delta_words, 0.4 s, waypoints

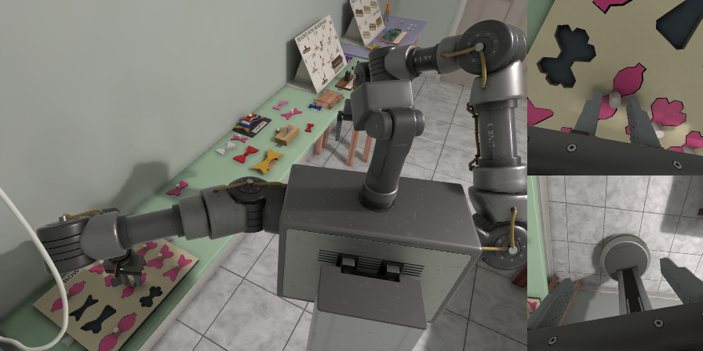R 287 643 894, 0 100 0, 98 0 -19, 110. L -420 1012 629, 1 100 0, -100 1 10, 32. Base. Camera 1953, 0 66 75, 100 0 0

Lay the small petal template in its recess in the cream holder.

R right 1 L right 18 up 54 away 24 tipnear 1 B500500500
